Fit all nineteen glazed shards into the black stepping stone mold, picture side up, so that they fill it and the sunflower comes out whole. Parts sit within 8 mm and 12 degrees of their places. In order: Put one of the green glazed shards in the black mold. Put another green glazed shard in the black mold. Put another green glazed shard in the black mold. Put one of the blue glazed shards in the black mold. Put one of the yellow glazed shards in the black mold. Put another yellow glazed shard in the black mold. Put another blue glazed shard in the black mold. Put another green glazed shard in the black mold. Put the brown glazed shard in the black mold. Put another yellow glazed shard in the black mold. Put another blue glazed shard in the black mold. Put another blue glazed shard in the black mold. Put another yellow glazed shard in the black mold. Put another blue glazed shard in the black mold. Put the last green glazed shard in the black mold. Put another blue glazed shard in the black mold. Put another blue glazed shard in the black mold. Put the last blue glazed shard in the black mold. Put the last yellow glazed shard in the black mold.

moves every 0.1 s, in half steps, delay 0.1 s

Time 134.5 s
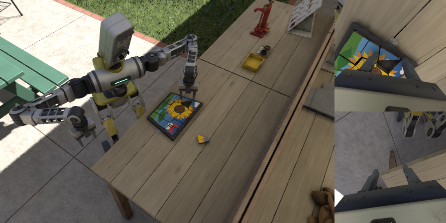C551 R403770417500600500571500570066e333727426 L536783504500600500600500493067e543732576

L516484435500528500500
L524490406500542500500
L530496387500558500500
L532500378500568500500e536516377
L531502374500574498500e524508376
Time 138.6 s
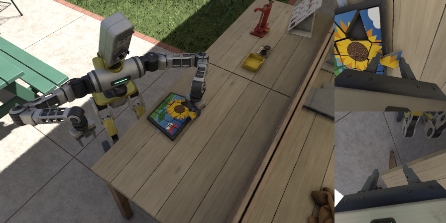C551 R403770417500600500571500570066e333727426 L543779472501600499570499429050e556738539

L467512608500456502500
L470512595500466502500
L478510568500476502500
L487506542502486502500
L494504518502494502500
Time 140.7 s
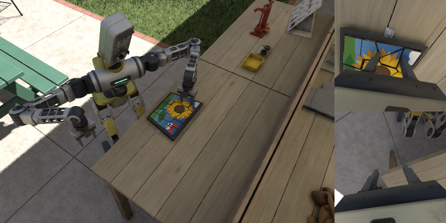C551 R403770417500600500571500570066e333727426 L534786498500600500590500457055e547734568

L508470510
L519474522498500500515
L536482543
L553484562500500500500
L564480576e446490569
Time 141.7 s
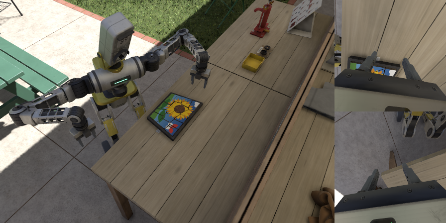C551 R403770417500600500571500570066e333727426 L555772523499600499590500457070e530730589

L511490514
hold
hold
hold
hold
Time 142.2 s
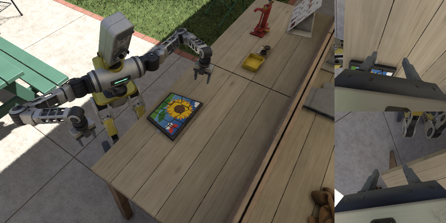C551 R403770417500600500571500570066e332727426 L559770527500600500590500457070e528730591

hold
hold
hold
hold
hold
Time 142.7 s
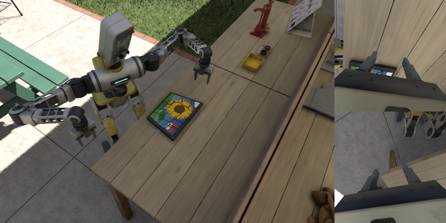C551 R403770417500600500571500570066e333727426 L559770527500600500590500457070e528730591

done
